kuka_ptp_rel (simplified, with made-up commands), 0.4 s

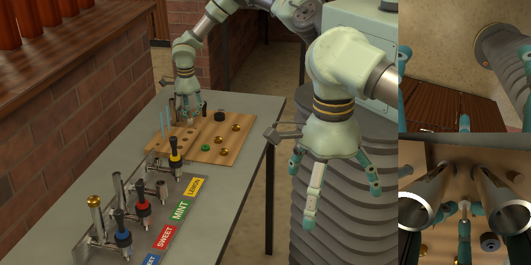R joints 47 100 -95 85 -89 51 -50, 193 -682 47, 0 0 -100, -97 -26 0, 19, tips 0 -19 146, 15 9 146, -15 8 146. L joints 102 48 -79 120 -119 129 -61, 399 213 354, 0 0 -100, 0 -100 0, 142, tips 0 82 147, 71 -41 147, -71 -41 147. Torso joints 460. Base. Camera 862 665 849, -40 -76 -51, -87 50 -6

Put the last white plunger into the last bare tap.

R: PTP_REL {A1 -0.01, A2 -0.04, A3 0.01, A4 -0.07, A5 0.03, A6 0.02, A7 -0.04}
R: GRIP(15.1)
R: SET_thumb({thumb_x 0.0, thumb_y -2.1, thumb_z 3.6})
R: SET_index({index_x 6.3, index_y 4.1, index_z 5.7})
R: SET_middle({middle_x -6.0, middle_y 3.9, middle_z 5.7})
